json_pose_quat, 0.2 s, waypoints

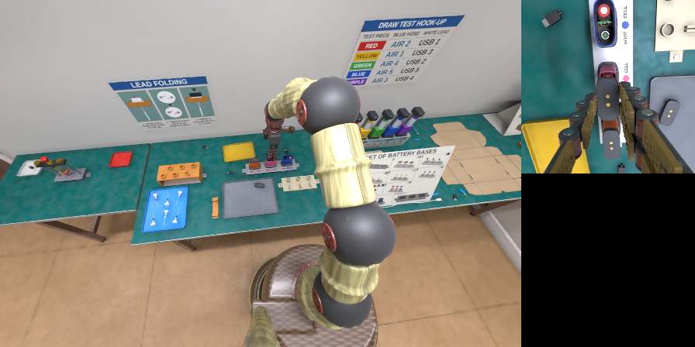R 642 141 127, 0 0 -100, -99 -12 0, 27. Base. Camera 47 194 930, 51 0 -86, 1 -100 0
{"arm": {"position": [0.642, 0.141, 0.127], "rotation": [0.000, -0.748, 0.663, 0.001], "gripper": 0.027}, "base": [0.000, 0.000, 0.000]}

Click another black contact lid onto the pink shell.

{"arm": {"position": [0.641, 0.141, 0.124], "gripper": 0.020}}
